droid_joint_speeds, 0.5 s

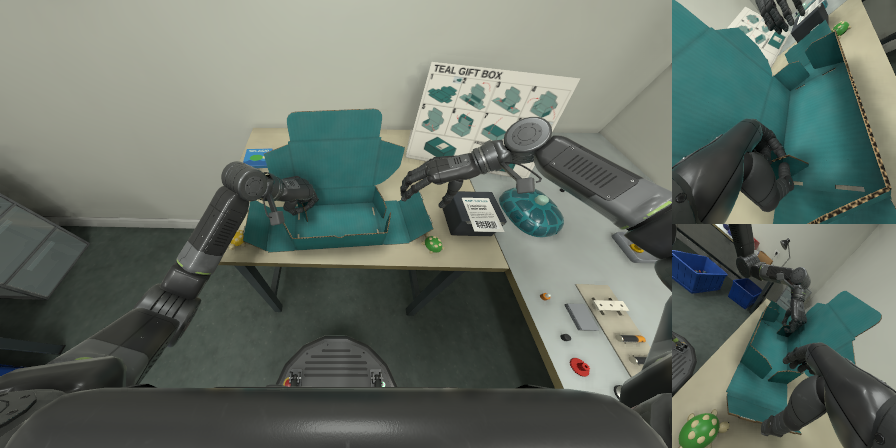R joints 72 60 -72 90 123 -65 -66, 469 -225 124, 2 21 -98, 9 97 21, 89, tips 15 -5 124, 21 99 126, 4 99 126, -13 99 121, -27 99 105. L joints 33 21 -27 102 47 -76 -25, 503 91 39, 15 -2 -99, -53 84 -9, 0, tips 17 -36 106, 19 -49 107, 6 -46 60, -10 -43 56, -22 -42 51. Torso joints 277. Base. Head 0 52. Camera 90 -1 557, 57 0 -82, 0 -100 0

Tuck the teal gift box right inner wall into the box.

[-0.23, -0.10, -0.09, -0.17, 0.07, 0.19, -0.32, 0.08, 0.000, 0.000, 0.000, 0.000, 0.000, 0.000, 0.000, 0.000, 0.000, 0.000, 0.000, 0.000, 0.000, 0.000, 0.000, 0.00, 0.00, 0.00, 0.00, 0.00, 0.00, 0.00, 1.00, 0.000, 0.000, 0.004, 0.000, 0.001, -0.002, 0.000, 0.000, 0.000, 0.000, 0.000, 0.000, 0.000, 0.000, 0.000, -0.001, 0.000, 0.000, 0.000, 0.00, 0.00]
